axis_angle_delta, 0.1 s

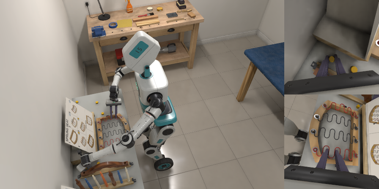R 379 -13 59, 18 39 -90, 98 2 20, 28. L 644 371 17, 22 -30 -93, -80 -60 0, 23. Base. Camera 282 1168 1568, -10 -67 -74, -98 20 -6

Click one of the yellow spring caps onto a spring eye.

right position: 0.0 0.0 0.0; rotation: 0.25 -0.96 -0.13 0.1; gripper: 4.3
left position: 0.0 0.0 0.0; rotation: 0.79 -0.56 0.26 0.1; gripper: 1.2
base: 0.0 0.0 0.0
